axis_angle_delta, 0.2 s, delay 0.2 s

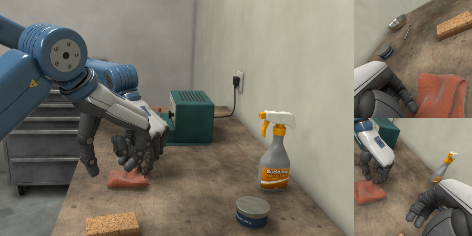R 650 -197 160, -10 11 -99, 81 59 -2, 50, tips 22 30 176, 34 102 178, 9 102 178, -14 57 93, -30 55 85. L 694 78 20, 1 -2 -100, -67 74 -2, 4, tips 22 -49 174, 23 -85 175, 9 -62 92, -14 -59 82, -31 -58 75. Camera 762 -856 469, 3 95 -30, 100 -2 4

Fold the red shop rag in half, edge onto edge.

right position: 0.0 0.0 0.0; gripper: 5.0; thumb: 0.0 0.0 0.0; middle: 0.0 0.0 0.0; ring: 0.0 0.0 0.0; little: 0.0 0.0 0.0
left position: 1.1 0.1 -0.2; rotation: 0.00 0.01 -1.00 18.3; gripper: 1.2; thumb: -0.1 0.5 0.2; index: -0.1 -0.5 0.2; middle: 0.0 0.0 0.3; ring: 0.0 0.0 0.2; little: 0.1 0.1 0.2
